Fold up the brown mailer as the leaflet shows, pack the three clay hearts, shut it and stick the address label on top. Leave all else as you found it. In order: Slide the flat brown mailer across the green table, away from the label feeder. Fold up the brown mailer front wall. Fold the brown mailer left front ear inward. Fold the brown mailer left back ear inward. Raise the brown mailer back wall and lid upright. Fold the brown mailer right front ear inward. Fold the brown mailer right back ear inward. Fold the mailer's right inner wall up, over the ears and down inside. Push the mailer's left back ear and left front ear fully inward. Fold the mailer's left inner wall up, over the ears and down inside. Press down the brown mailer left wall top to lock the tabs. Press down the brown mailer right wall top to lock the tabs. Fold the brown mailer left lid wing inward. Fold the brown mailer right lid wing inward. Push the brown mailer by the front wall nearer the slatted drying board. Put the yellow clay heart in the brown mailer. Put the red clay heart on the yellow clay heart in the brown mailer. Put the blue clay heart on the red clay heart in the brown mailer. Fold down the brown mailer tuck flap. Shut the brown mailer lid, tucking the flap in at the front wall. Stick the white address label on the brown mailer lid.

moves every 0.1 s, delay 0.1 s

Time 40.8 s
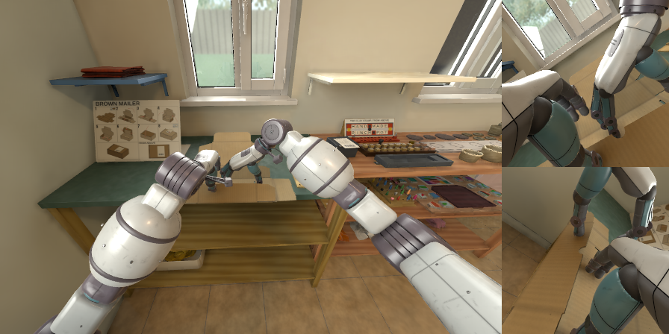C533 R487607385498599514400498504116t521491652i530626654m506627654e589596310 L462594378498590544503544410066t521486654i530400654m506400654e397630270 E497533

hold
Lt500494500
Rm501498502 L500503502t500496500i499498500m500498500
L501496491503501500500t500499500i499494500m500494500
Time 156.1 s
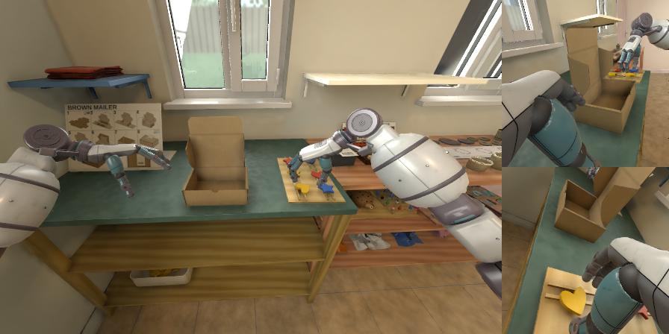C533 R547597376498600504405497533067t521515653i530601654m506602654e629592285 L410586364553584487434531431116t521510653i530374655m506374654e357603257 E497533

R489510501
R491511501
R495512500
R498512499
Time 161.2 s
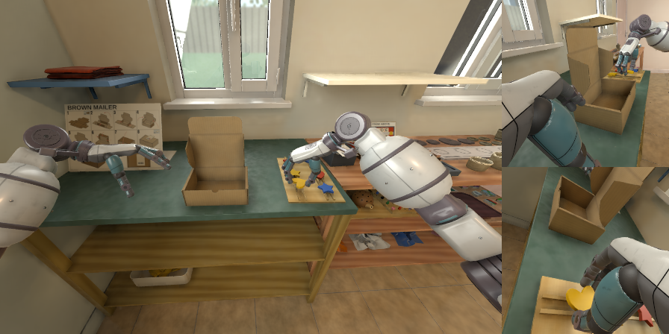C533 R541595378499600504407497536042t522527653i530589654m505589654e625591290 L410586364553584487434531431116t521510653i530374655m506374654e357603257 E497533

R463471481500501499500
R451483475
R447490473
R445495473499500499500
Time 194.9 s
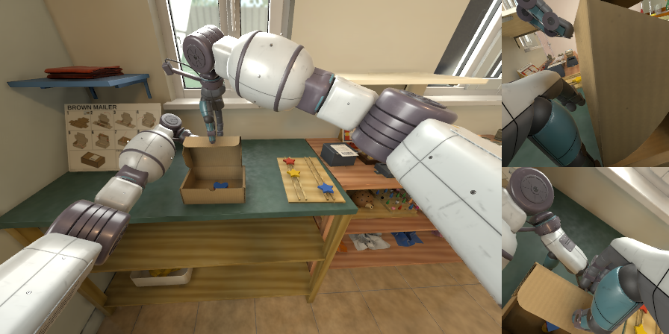C533 R463561383501598480496520598038t521529653i530587655m506587654e567530327 L458601400533591474406532491116t521510653i530374655m506374654e408583309 E497533

R502515476514500500500e526507496
R503518478516500501500e525509496
R503522481517500501500
R503523483518500500500t499499500
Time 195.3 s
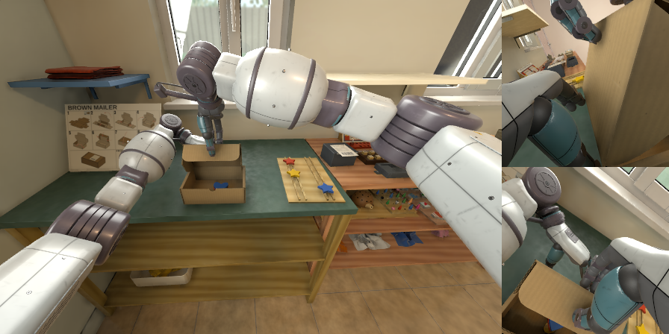C533 R464567376500600500497500600038t522530653i530587655m506587654e577533325 L458601401533591474406532491116t521510653i530374655m506374654e408583309 E497533

R502526485518499500500
R501526487517499500500t499499500
R501518492511500500500
R501508498t499500500
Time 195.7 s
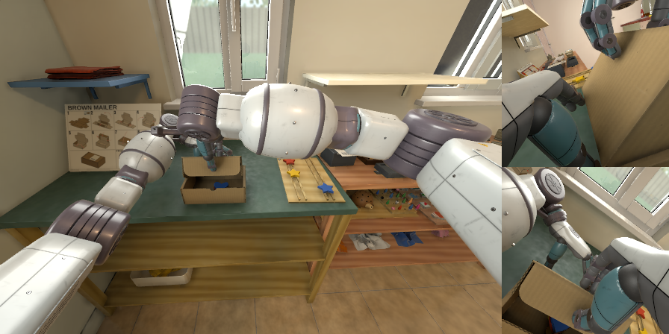C533 R465576371499597523496477597040t522528653i530587655m506587654e582538325 L458601401533591474406532491116t521510653i530374655m506374654e408583309 E497533

hold
R500502502t499501500
R500503502
R502510500505500500500t499502500e504502499
R503518498510499500500
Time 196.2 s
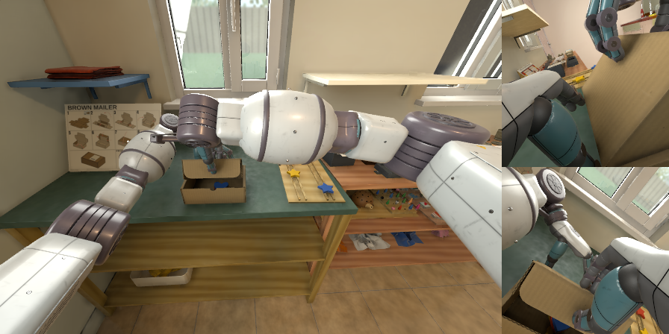C533 R465577370499597525496475597040t521527653i530587655m506587654e582539324 L458601401533591474406532491116t521510653i530374655m506374654e408583309 E497533

R504522495514499500500
R503522493515500500500
R500517491506500500500t499503499 Lt501500500
R498511490493500500500e497503501 Li502501500
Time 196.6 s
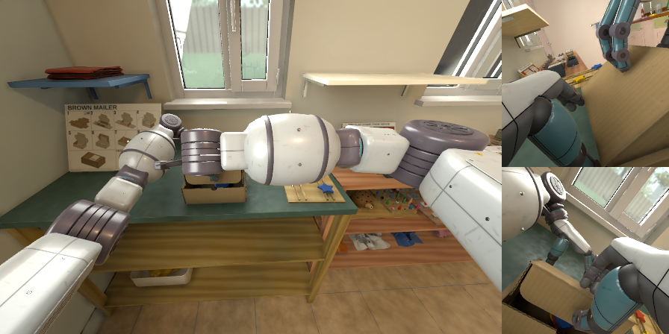C533 R466584368498591541495459591041t521527654i530587655m506588654e584544324 L458601401533591474406532491116t521510653i529373654m506374654e408583309 E497533

R498506494483500499500t500505499e497497501
R499505499479500499500m500498499e495498501
R499504502477500499500t501508499i500496499m500496499e496500501
R499506503477500499500e493502502 Li499500500
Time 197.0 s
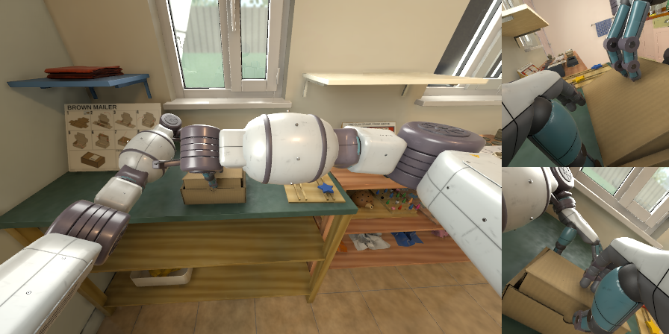C533 R465587365499598519495481598042t521528653i530588655m506591655e583543324 L458601401533591474406532491116t522510653i531374654m506374654e408583309 E497533

R499509505479500500500t501507499i500495499e495504501
R500513506482500500500t501504500i500497500
R501509505489500500500t500496501i500502501
hold
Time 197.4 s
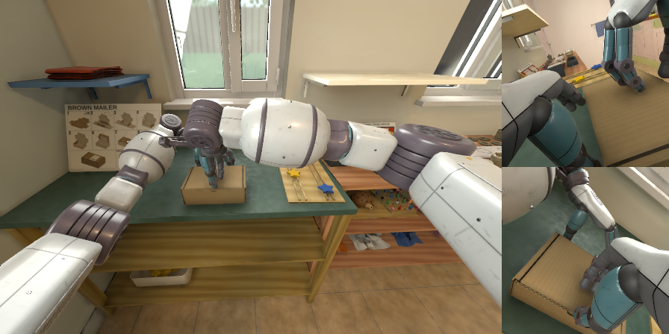C533 R465590366500600491495509599031t522534653i530584654m506587654e580545325 L458601401533591474406532491116t522510653i530374654m506374654e408583309 E497533

R500501500i500505501
R500497500t500498500i500505501
R500491501i500505501
R500484501
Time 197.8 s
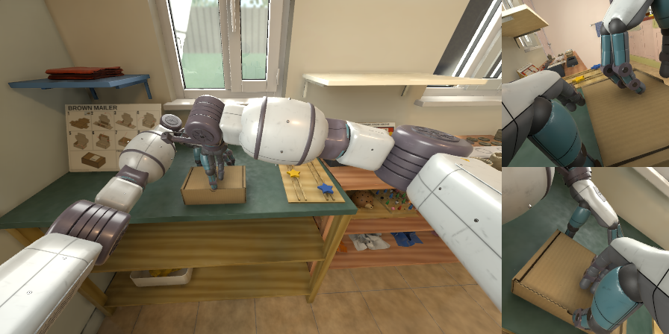C533 R465589366500599490495510599038t521529653i530588655m506587654e580545325 L458601401533591474406532491116t522510653i530374654m506374654e408583309 E497533

R500477500i500499500
R500473499e497483501
R500480500
R500491500
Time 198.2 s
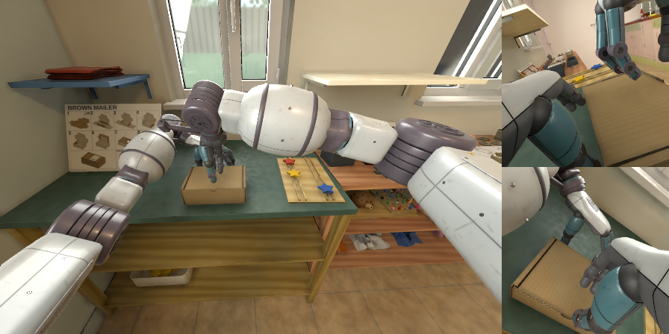C533 R465579366500599490495510599038t521529653i530588655m506587654e579539325 L458601400533591474406532491116t522510653i530374654m506374654e408583309 E497533

hold
hold
R524499506504500500500t500501500i500498500
R547498511508500500500t500505500i500494500m500496501 L500500501
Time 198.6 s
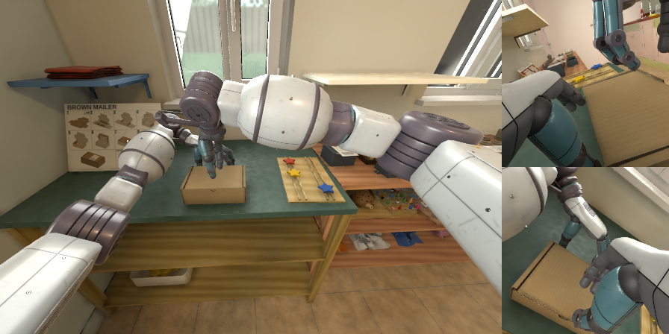C533 R466579366500600490495510599038t521529653i530588655m506587654e582539324 L458601400533591474406532491116t522510653i530374654m506374654e408583309 E497533

R562498514510499501500i500494500e560502479 L500497507500499501500
R562498513510499501500t500504500i500495500m500495500e558503476 L498492512500497501500
R560498514510499501500t500503499i500497499m500499499e556503473 L491480511
R558499513510499501500t501509498i500493498m500497499e555506470 L485470507
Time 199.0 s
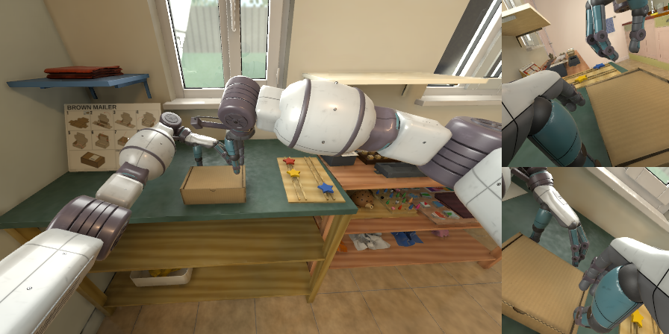C533 R493578373499600507494493600027t522534653i530581655m506582654e606541315 L456597404534591475406532489116t522510653i530374654m506374654e409578311 E497533

R558499513510499501500t500501500i499500500m500499500e553506467 L483462505
R560499513510500501500t500502500i500498500m500498500e550506465 L484462502501499501500
R560499514510500500500t499496501i500503501m500500501e548506463 L481466495504499503500
R559500513509499500500e545507461 L477473487507498507500
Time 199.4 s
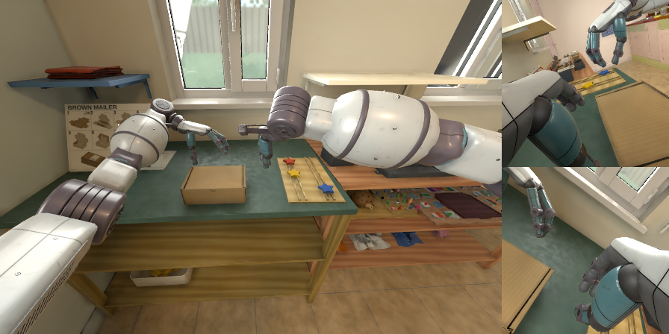C533 R517577380498598521493479597022t522537653i530578654m506581654e628543300 L449582405532592477405530488116t522510653i530374654m506374654e405570312 E497533

R557499513509499501500e542507459 L474485477510497511500
R556498513510500501500e538506459 L475497470513497513500
R557499513510500501500e537506457 L477505465514497514500
R558499513510499501500m500500499e534505456 L477506464515496515500
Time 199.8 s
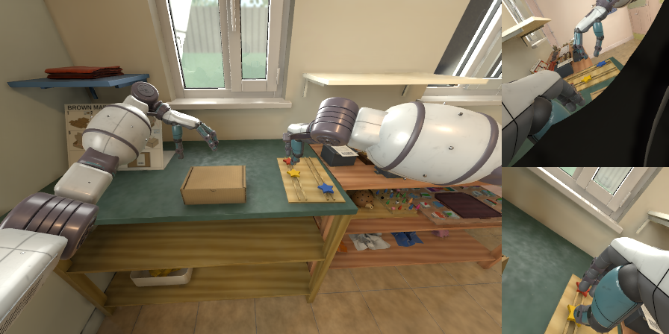C533 R538576385497594533493467594025t521535653i530580655m506581655e645546284 L440579396518598493402517488116t522510653i530374654m506374654e388580301 E497533

R559500513510499501500e532505455 L477507464515496516500
R559499513511499501500e527504457 L478506466514497515500
R559500513510499500500e524505458 L486505477509498510500
R560500514510500500500e520503461 L494502491
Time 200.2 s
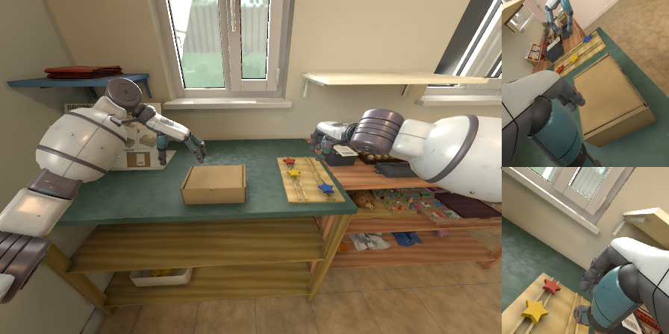C533 R562575391495589546492454588025t521535653i530580655m506581654e656547266 L430581382495599514401497484116t522510653i530374654m506374654e372585287 E497533

R560500515510500501500e517500464
R560502515510499501500
R558500514511499501500
R557499515511500501500
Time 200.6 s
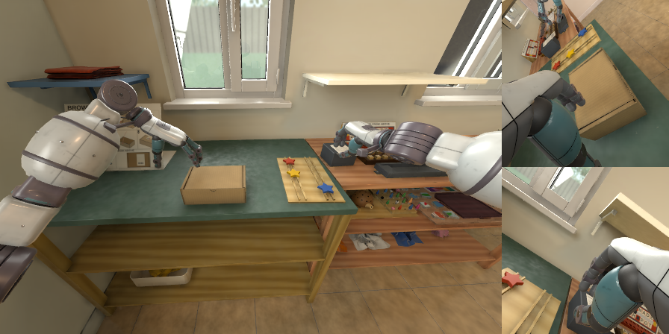C533 R590575399493580560491440579025t521535653i530580655m506581654e663548251 L429582382494599515401496484116t522510653i530374654m506374654e371586286 E497533

R548506521513500501500
R537512528514499501500
R521514522510499501500
R508507511
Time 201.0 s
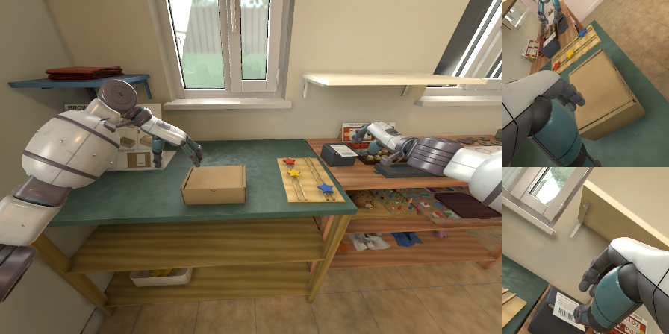C533 R605577408492570571491428569026t521535653i530580655m506581654e663553249 L429582382494599515401496484116t522510653i530374654m506374654e371586286 E497533

hold
hold
hold
hold
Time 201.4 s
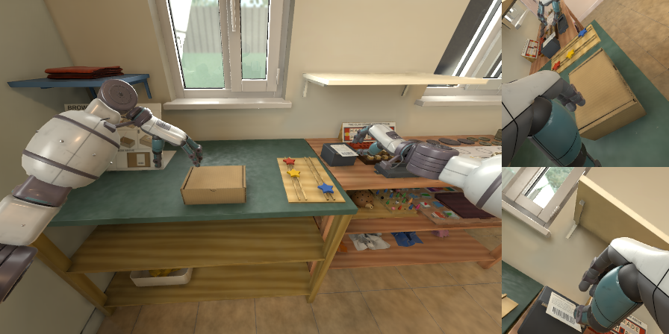C533 R606578409492568573492427568026t521535653i530580655m506581654e663554249 L429581382494599515401496484116t522510653i530374654m506374654e372586287 E497533

hold
R500501501
hold
hold
hold
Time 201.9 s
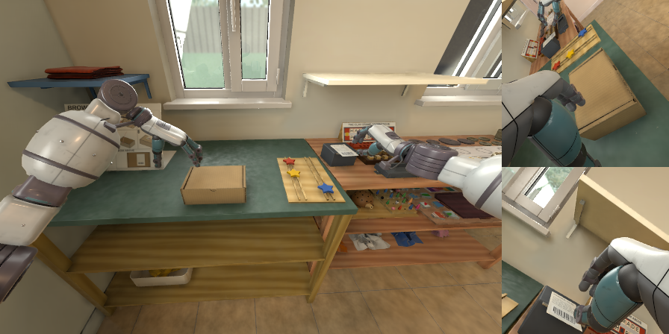C533 R606578410492568573492427568026t521535653i530580655m506581654e663554250 L429582382494599515401496484116t522510653i530374654m506374654e372586286 E497533

R500511501504500500500e499505501
R499523502508500501500e498516500
R498531504509499501500
R497530508508499501500
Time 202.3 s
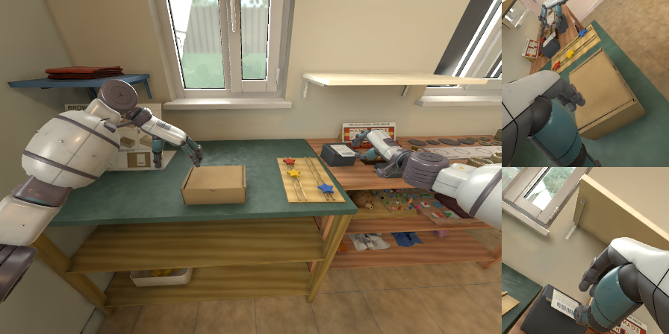C533 R606586411491562578492422562026t521535653i530580655m506581654e662560250 L429582382494599515401496484116t522510653i530374654m506374654e372586286 E497533

R497523511506500501500
R497512514
R497502516502500500500
R498497515
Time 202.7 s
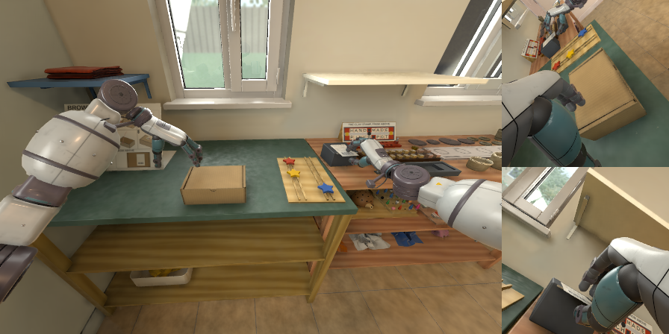C533 R604591416490557581493418557026t521535653i530580655m506581654e659568254 L429582382494599515401496484116t522510653i530374654m506374654e372586286 E497533

R499496512
R499491507
R499492503
hold
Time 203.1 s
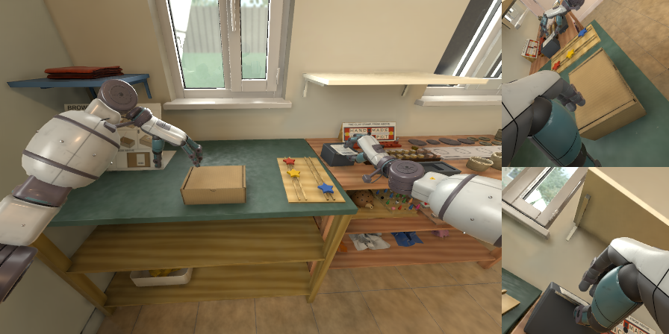C533 R604589420490557581493418557026t521535653i530580655m506581654e658568257 L429582382494599515401496484116t522510653i530374654m506374654e372586286 E497533

hold
hold
hold
hold
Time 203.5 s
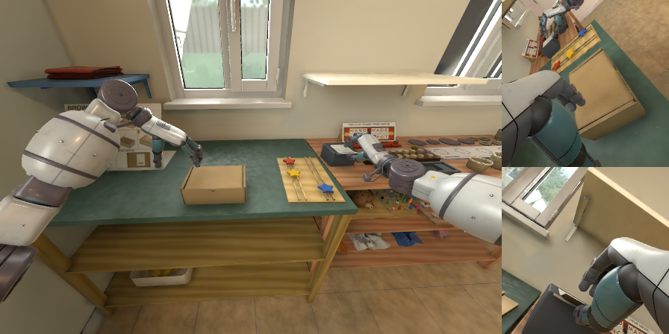C533 R604589420490557581493418557026t521535653i530580655m506581654e658568257 L429582382494599515401496484116t522510653i530374654m506374654e371586286 E497533

hold
R501499500
hold
hold
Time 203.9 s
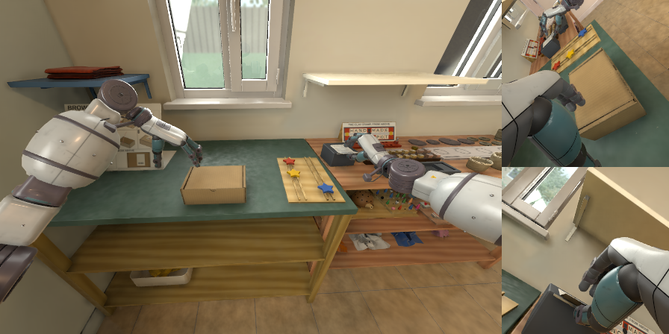C533 R604588420490557581493418557026t521535653i530580655m506581654e658568257 L429582382494599515401496484116t522510653i530374654m506374654e371586286 E497533

hold
R500501499t500503500i500496500m500497500
R500502498t500504500i500495500m500496500
R500503498t500504500i500494500m500496500
R500503498t500504500i500494500m500496500
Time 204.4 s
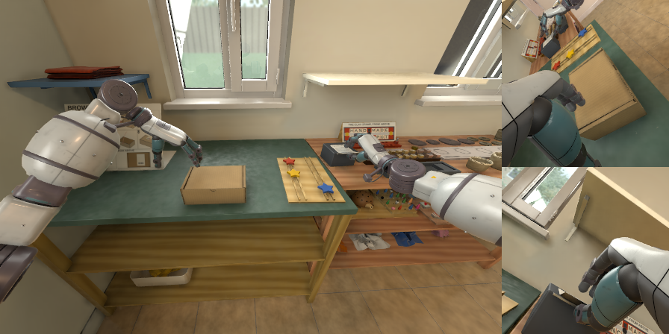C533 R604589419490557581493418557019t521538653i530576655m506578654e658568256 L429582382494599515401496484116t522510653i530374654m506374654e372586286 E497533

R500503498t500504500i500494500m500496500
R500503498t500504500i500494500m500496500
R500503498t500504500i500494499m500496500
R500503498t500504500i500494499m500496500
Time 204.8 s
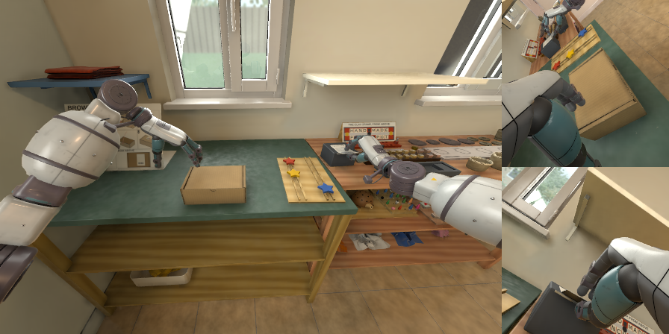C533 R604590418490557581493418557008t522543653i530569655m506573654e658569256 L429582382494599515401496484116t522510653i530374654m506374654e371586286 E497533

Rt500504500i500496500m500496500
Rt500504500m500496500
Rt500505500i500501500m500496500
Rt500506499m500496500
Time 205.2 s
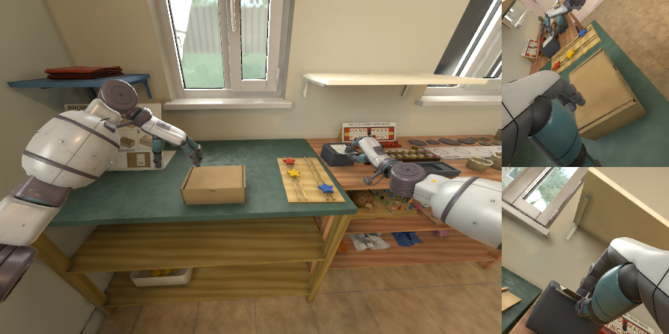C533 R604591418490557582493418557001t522546654i530566655m506568654e658569255 L429582382494599515401496484116t522510653i530374654m506374654e372586286 E497533

R500500501t500502499i500496499m500501500
R500495502t500505498i500492498m500499499
R499490502t501509497i500489497m500498499
R499486502t501512496m500497498e502489501
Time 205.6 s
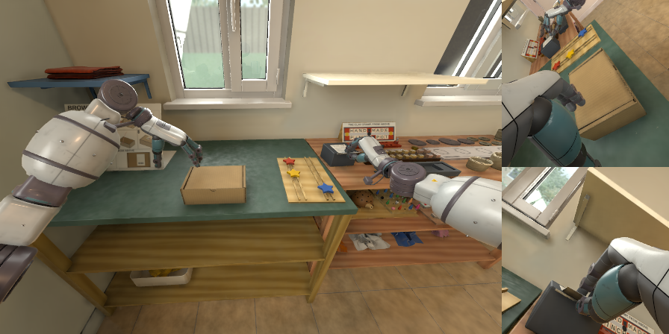C533 R604589418490557581493418557000t522547653i530565655m506567654e658568256 L429582382494599515401496484116t522510653i530374654m506374654e371586286 E497533

R500486502
R500484504i499493497m500496498
R500484505
R499481507
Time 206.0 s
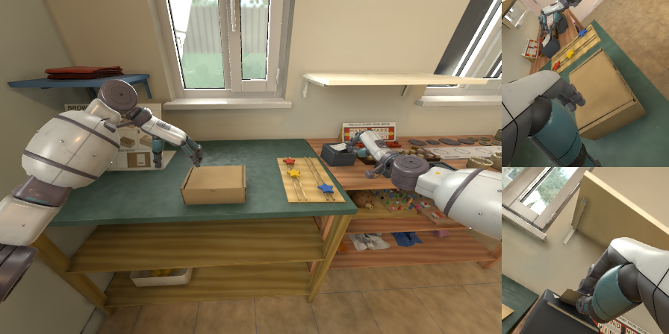C533 R604583420490557581493418557000t521548653i530563655m506567654e658564257 L429582382494599515401496484116t522510653i530374654m506374654e371586286 E497533

R499480507
R499477506
R499473504
R497468502
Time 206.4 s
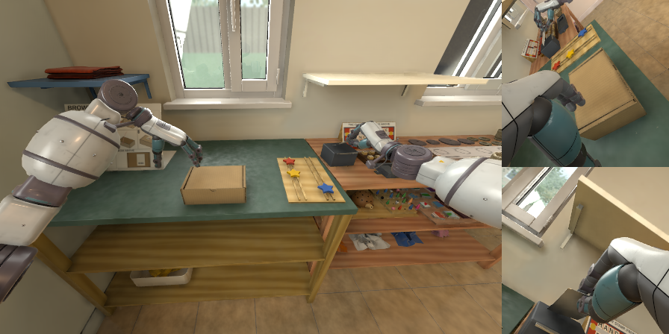C533 R604574422490557581493418557000t521548653i530563655m506567654e658560259 L429582382494599515401496484116t522510653i530374654m506374654e371586286 E497533

R491468498e502480502
R474476490501501500500e501485502
R456486483
R443497479502501500500
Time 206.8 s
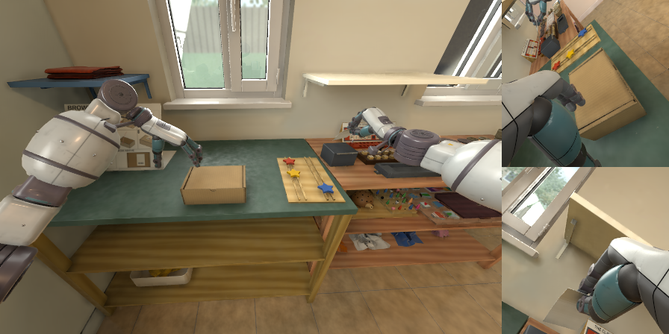C533 R596563420491556582493417556000t521548653i530563655m506567654e658555260 L429582382494599515401496484116t522510653i530374654m506374654e371586286 E497533

R441500479
R441503479502501500500e492509514
R441501479502501500500e490507518
R440501478503500500500e487508521
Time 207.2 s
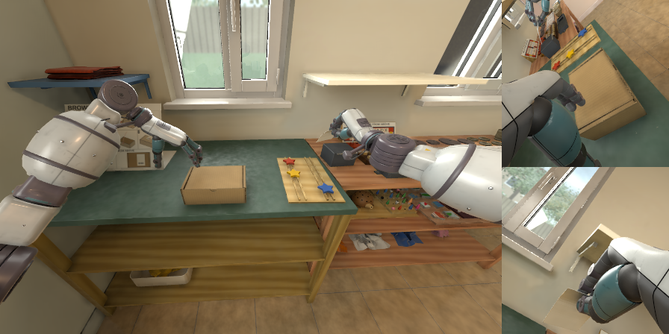C533 R573563411492554584494416554000t521548653i530563655m506567654e655558266 L429582382494599515401496484116t522510653i530374654m506374654e371586286 E497533

R440502478502500500500e484511524
R441502479502501501500e482513526
R441503479502501500500e478514529
R440502479502501500500e475515531
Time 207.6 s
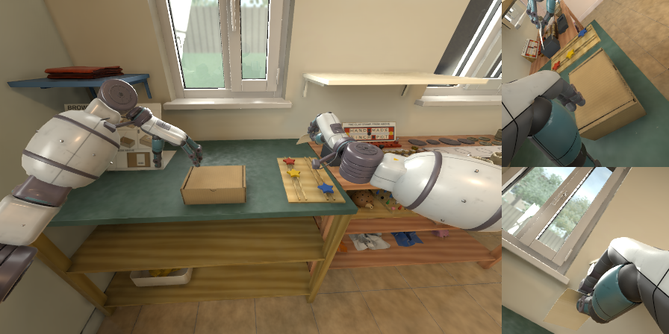C533 R548563402492551585495414551000t521548653i530563655m506567654e647563277 L429582382494599515401496484116t522510653i530374654m506374654e371585286 E497533

R440502478502501500500e471516533
R441502478502501500500e467517534
R441502478502501500500e464517534
R440502478502500500500e460517534
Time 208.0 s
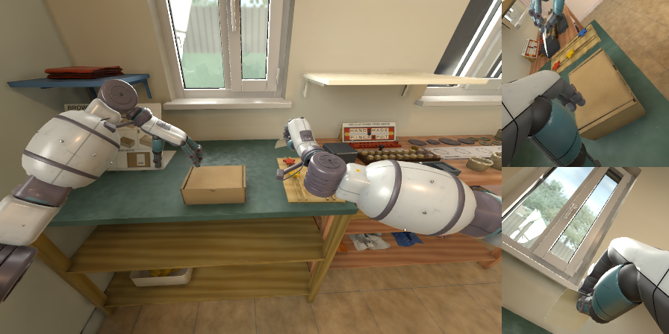C533 R524564392493549587496413549000t521548653i530563655m506567654e634570291 L429582382494599515401496484116t522510653i530374654m506374654e372586286 E497533

R440502479503500500500e456517534
R441502479503501500500e452518533
R441502478e448517532
R441502478502501500500e445516530
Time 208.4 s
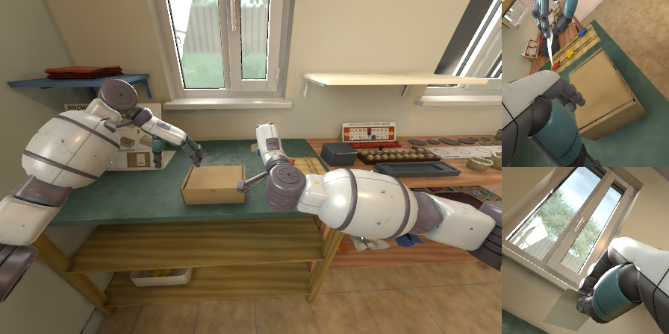C533 R499564383494546589497411545000t521548653i530563655m506567654e614577304 L429582382494599515401496484116t522510653i530374654m506374654e371586286 E497533

R441502478502501500500e443515527
R442504479502501500500e442514524
R447507480502501500500e446513519
R465515487e465513509
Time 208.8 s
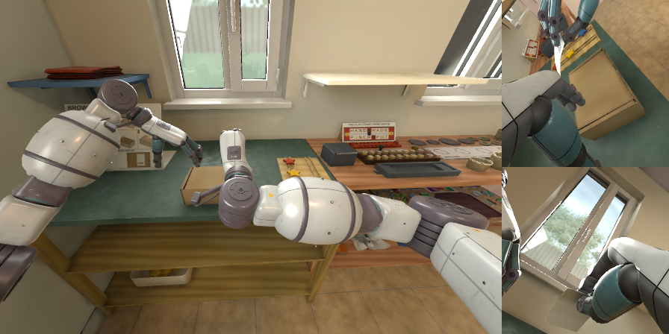C533 R475566374495543590497410543000t521548653i530563655m506567654e591583314 L429582382494599515401496484116t522510653i530374654m506374654e372586286 E497533

R484519494501500500500e485512501
R497515499
hold
hold
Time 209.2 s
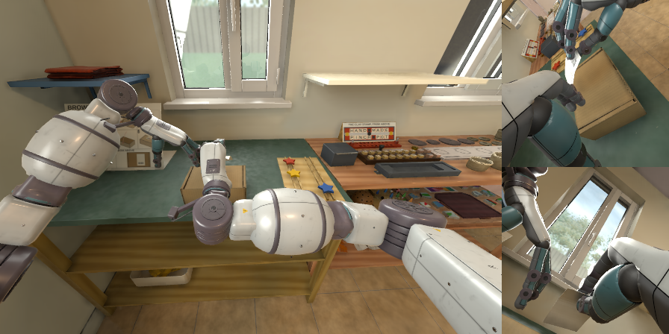C533 R468571371496542591498409542000t521548653i530563655m506567654e586587314 L429581382494599515401496484116t522510653i530374654m506374654e371585286 E497533

hold
R498506501
R497511503
R497513502
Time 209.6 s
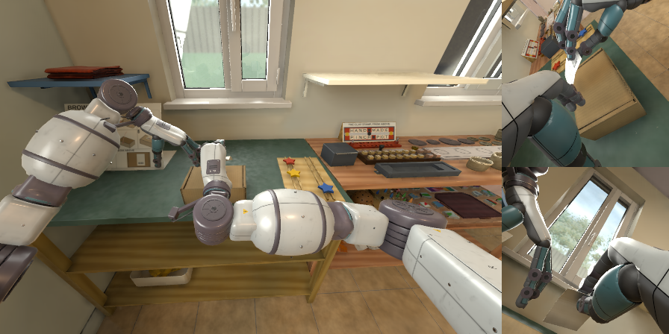C533 R468573372495542591498409542000t521548653i530563655m506567654e586588314 L429581382494599515401496484116t522510653i530374654m506374654e372586286 E497533

R499511501
R501512497e503503497
R502513495e504503497
R503513493
